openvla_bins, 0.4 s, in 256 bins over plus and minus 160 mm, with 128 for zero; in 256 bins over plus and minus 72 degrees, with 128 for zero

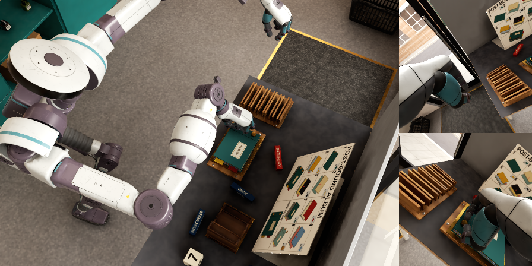R 154 -16 1683, 1 47 88, 95 27 -15, 2, tips 21 40 133, 28 71 135, 8 55 84. L 288 -381 1636, 1 49 87, -87 -43 25, 2, tips 21 -41 153, 24 -74 155, 9 -54 92. Base. Camera 2372, -1 -49 -87

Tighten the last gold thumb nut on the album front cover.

126 127 128 128 150 168 0 129 131 126 128 126 127 128 128 128 128 128 128 128 128 128 5 128 128 128 128 128 128 128 128 128 128 128 128
